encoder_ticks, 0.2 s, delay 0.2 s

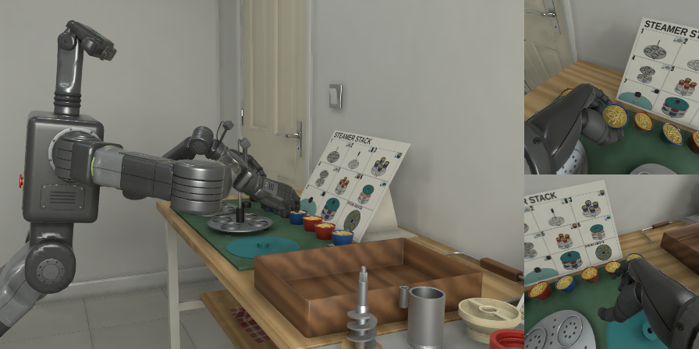R joints 88 58 -89 121 32 -60 129, 557 -163 96, 39 58 -71, 83 -56 0, 44, tips 15 7 124, 15 87 126, 6 44 74, -10 40 66, -22 39 59. L joints 55 33 -37 109 26 -80 95, 614 145 116, 41 -56 -72, -81 -59 0, 32, tips 15 -15 124, 15 -80 125, 6 -45 63, -10 -42 56, -22 -41 51. Torso joints 214. Base. Camera -44 -1500 443, 37 91 -17, 93 -38 0
3055,2703,1040,3427,2415,1367,3514,44,15,7,124,15,87,126,6,44,74,-10,40,66,-22,39,59,2673,2424,1629,3289,2340,1143,3126,32,15,-15,124,15,-80,125,6,-45,63,-10,-42,56,-22,-41,51,214,0,0,2048

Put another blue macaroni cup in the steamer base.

3057,2752,1061,3284,2489,1454,3414,44,15,7,124,15,87,126,6,44,74,-10,40,66,-21,39,59,2640,2398,1597,3362,2367,1161,3088,17,16,-28,122,16,-67,124,6,-45,63,-10,-42,56,-21,-41,52,214,0,0,2048
